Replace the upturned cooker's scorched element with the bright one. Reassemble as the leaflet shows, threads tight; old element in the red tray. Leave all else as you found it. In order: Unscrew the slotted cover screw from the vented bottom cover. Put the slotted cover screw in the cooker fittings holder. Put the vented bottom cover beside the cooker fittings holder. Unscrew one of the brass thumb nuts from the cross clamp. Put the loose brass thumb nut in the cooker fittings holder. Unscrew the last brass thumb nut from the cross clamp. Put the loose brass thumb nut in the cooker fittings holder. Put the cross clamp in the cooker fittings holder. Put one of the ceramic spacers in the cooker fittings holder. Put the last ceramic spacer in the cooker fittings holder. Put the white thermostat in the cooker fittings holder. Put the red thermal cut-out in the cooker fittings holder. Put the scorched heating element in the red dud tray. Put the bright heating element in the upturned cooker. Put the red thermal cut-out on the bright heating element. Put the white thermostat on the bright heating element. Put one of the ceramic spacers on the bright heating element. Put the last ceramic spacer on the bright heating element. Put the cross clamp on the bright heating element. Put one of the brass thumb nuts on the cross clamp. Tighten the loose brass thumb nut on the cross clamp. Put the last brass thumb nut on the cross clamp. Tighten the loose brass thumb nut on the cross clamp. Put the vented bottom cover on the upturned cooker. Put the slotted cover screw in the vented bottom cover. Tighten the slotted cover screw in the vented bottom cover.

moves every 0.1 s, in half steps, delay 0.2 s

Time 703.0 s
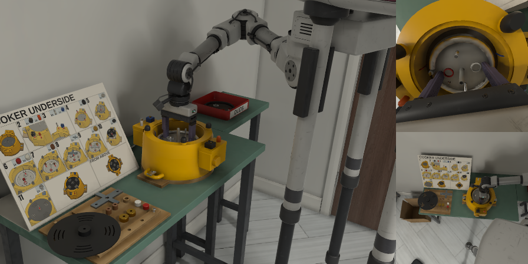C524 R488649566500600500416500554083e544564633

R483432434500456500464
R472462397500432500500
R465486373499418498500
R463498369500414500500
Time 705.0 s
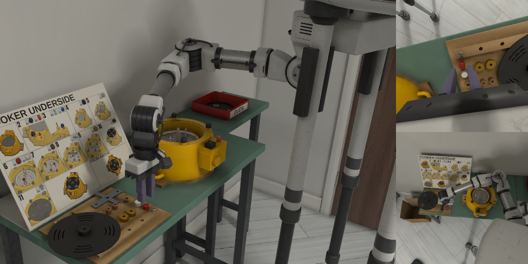C524 R470664498500600500446500416025e496583581

hold
R500516500
R498532501
R498536501
R498530501
R500518500
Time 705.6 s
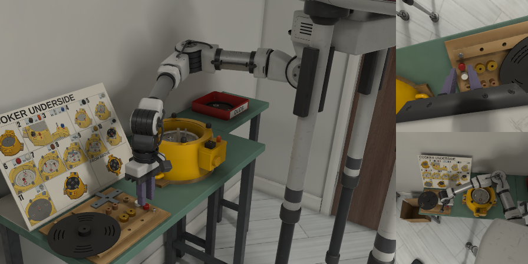C524 R469669498500600500446500416025e495586581

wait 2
R500498500500500500474
hold
R500500500
hold
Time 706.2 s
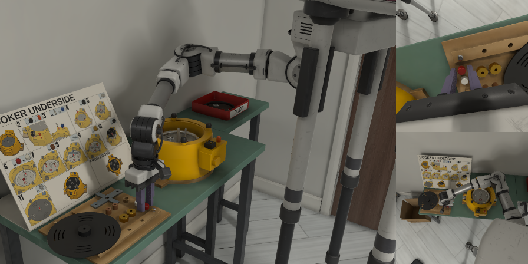C524 R469672498500600500446500416025e495587580

hold
hold
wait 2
R501474502
R502444503
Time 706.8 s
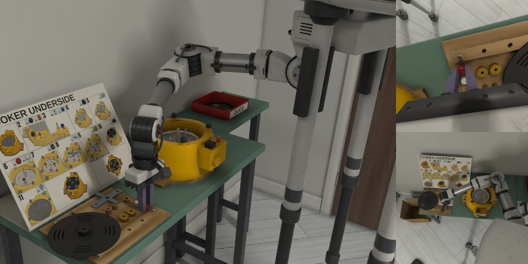C524 R469671498500600500446500416016e495587580

R508410514
R515392531
R525392557
R534406582
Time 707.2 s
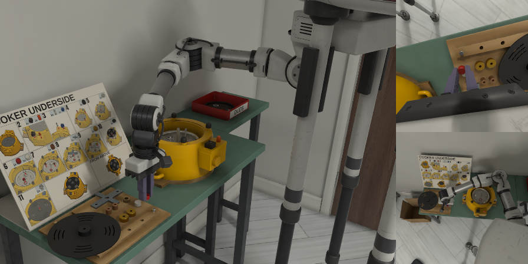C524 R470658500499600500446499416016e497577586

R542430603501500497500
R545452617
R549470624
R551478627
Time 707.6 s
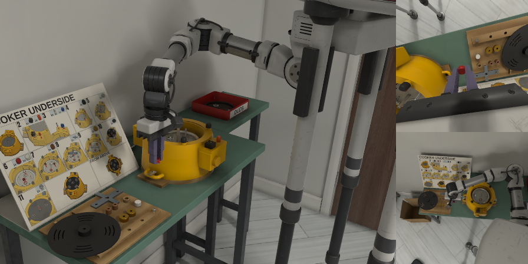C524 R478640518500600499446499416016e509568605

R551482627502500499500
R550490626
R548512618
R541534606
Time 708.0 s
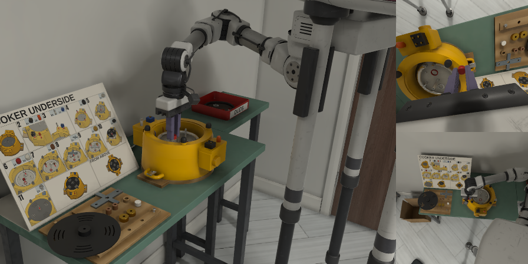C524 R487635541499600499446499416016e526565622

R525550566
R509552525
R501536502
hold
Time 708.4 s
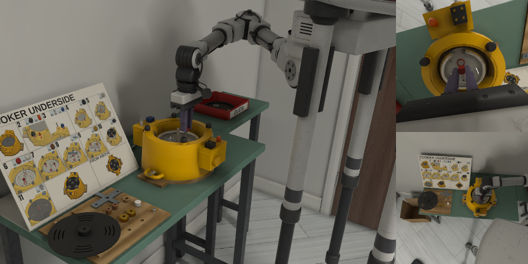C524 R495640561500600499446499416016e546568635

R500502500
hold
hold
hold
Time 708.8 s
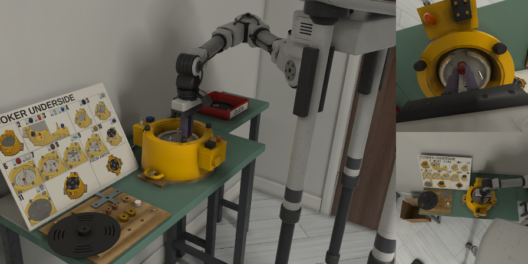C524 R495645562500600500446500416016e545570635

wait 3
R498508501
R497516499
R497520499
R498516501
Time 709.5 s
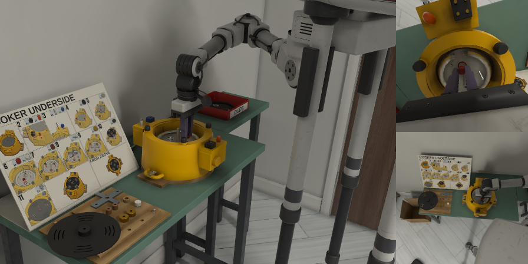C524 R495647562500600500446500416016e545571635

R498510501
R498506501
R498504501
R498504501
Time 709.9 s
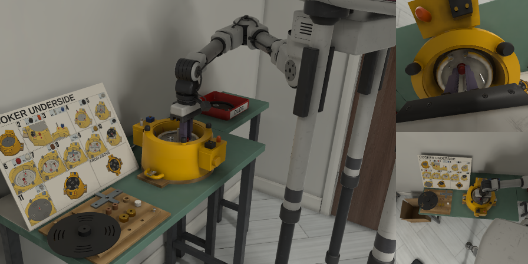C524 R494649562500600500446500416016e544572635

R500506500
R502508499
hold
R500502500
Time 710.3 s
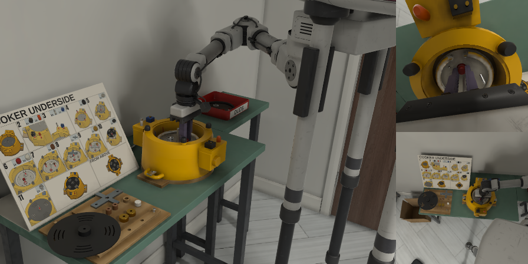C524 R494650562500600500446500416016e544572635

hold
hold
R500502500500502500510
hold
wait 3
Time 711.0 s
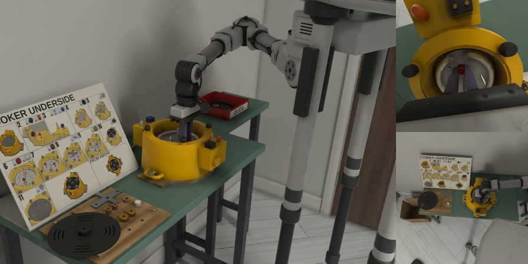C524 R494650562500600500445500416020e544573635

hold
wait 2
R500476500
R497452495
R487434473
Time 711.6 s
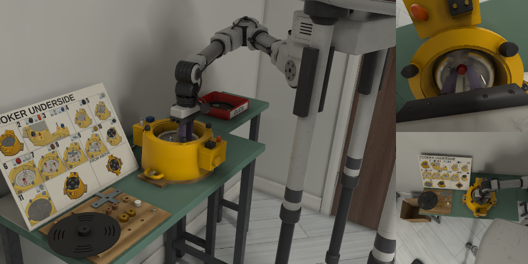C524 R494649562500600500445500416026e544572635

R473432444
R457454414
R445482393
R440504385
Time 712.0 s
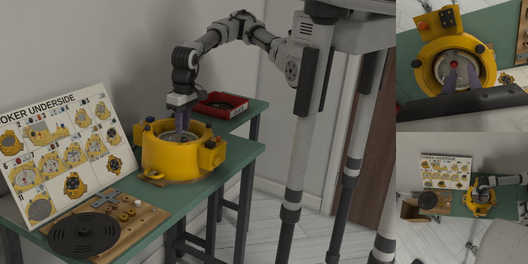C524 R489636551500600500445500416026e534566628

R442514384
R443522385
R441528386
R443542390
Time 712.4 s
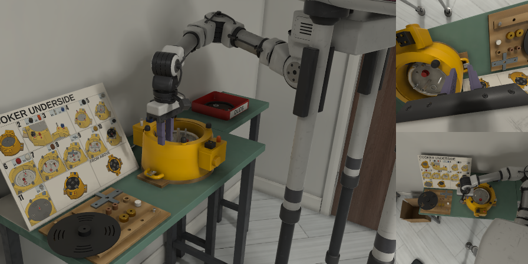C524 R478638530501600500445501416026e517566614

R448558399
R456580417
R466592439
R479584466
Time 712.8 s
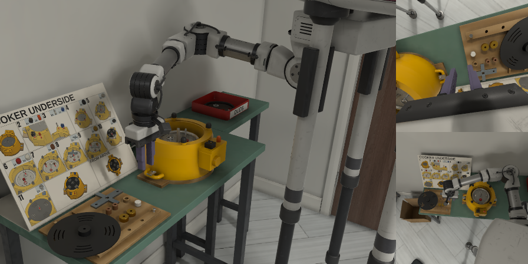C524 R467648508501600501445501416026e501572592

R490564487
R497536499
R499514503
R499502503498500501500
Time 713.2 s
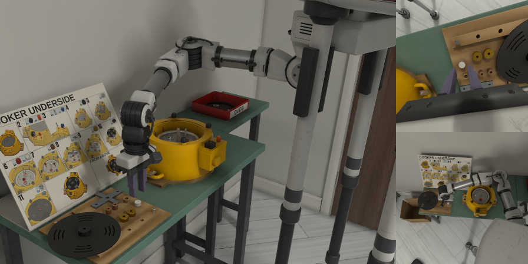C524 R464664501501600501445501416026e496583582

hold
R500500500
hold
hold
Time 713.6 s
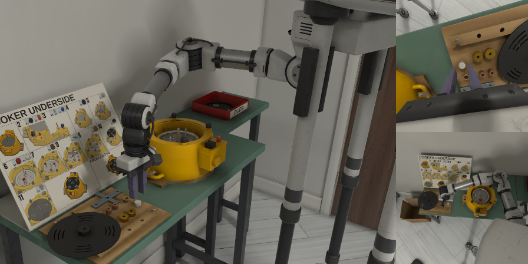C524 R464664502500600500445500416026e496583583

R500516500
R498532501
R498536501
R498530501
R502518499
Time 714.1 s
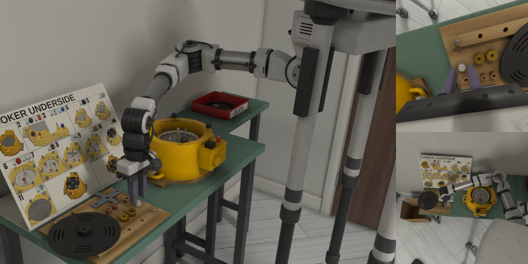C524 R463669502500600500445500416026e496585582

hold
hold
R500498500500498500474
hold
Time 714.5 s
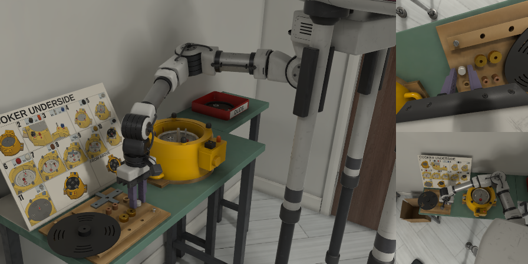C524 R464672502500600500445500416026e496587582

R498500501500500500500
hold
hold
hold
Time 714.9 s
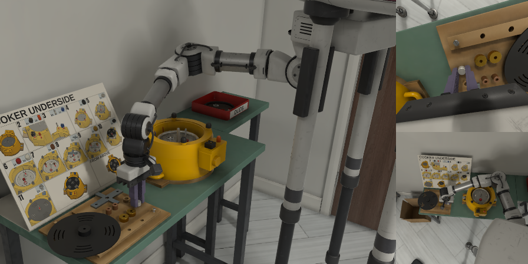C524 R464671502500600500446500416016e496587582

R501478502e502494508
R501452502
R505420509
R507400521
R514400545
